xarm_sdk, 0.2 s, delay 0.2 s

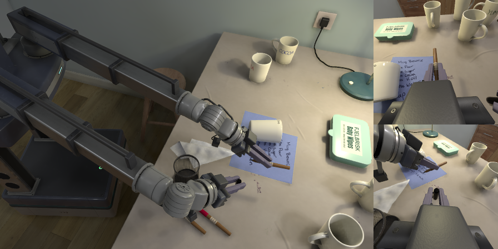R 851 -447 118, 68 49 -54, 58 -81 0, 15. L 952 -361 98, 76 -18 -63, -23 -97 0, 11. Camera 716 -823 813, -2 65 -76, 100 3 0
right.set_servo_cartesian([850.7, -447.4, 118.5, -180.0, -57.2, 35.7])
right.set_gripper_position(160)
left.set_servo_cartesian([952.0, -361.2, 98.3, 179.7, -51.1, -13.2])
left.set_gripper_position(117)

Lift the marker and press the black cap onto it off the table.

right.set_servo_cartesian([851.0, -447.2, 157.5, -180.0, -56.2, 35.7])
right.set_gripper_position(0)
left.set_servo_cartesian([952.0, -361.3, 137.6, 179.7, -50.2, -13.2])
left.set_gripper_position(1)
